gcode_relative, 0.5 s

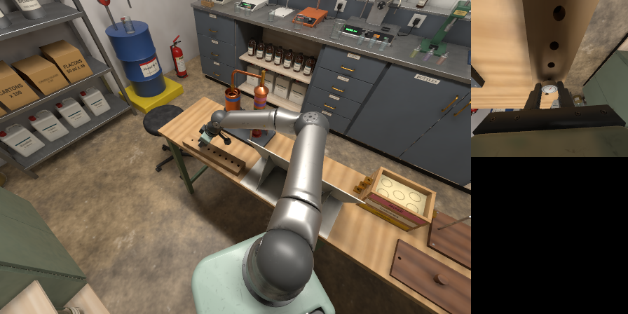R 671 38 64, 36 35 -86, -70 72 0, 31. Base. Head -21 53. Camera 2 123 804, 56 -22 -80, -36 -93 0

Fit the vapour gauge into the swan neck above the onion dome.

G91 G1 X-0.7 Y-44.7 Z88.1 A-0.1 B-0.1 C1.0 S21.0
